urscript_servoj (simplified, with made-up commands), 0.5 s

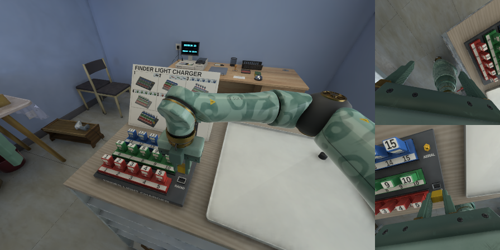R joints 99 18 -88 105 -126 112 75, 429 -22 102, 0 0 -100, -40 -91 0, 25. L joints -10 108 37 119 153 -119 99, 380 378 231, 0 0 -100, 34 -94 0, 110. Torso joints 281. Base. Head -7 39. Camera 175 -9 468, 78 -9 -62, -11 -99 0
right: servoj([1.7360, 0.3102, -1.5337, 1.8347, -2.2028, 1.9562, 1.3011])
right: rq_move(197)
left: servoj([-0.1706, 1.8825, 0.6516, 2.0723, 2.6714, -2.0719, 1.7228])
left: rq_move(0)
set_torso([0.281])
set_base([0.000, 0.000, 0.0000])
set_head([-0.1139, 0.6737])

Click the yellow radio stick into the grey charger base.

right: servoj([1.6907, 0.3044, -1.5589, 1.8254, -2.2352, 1.9161, 1.3162])
right: rq_move(255)
set_base([0.000, 0.000, 0.0001])
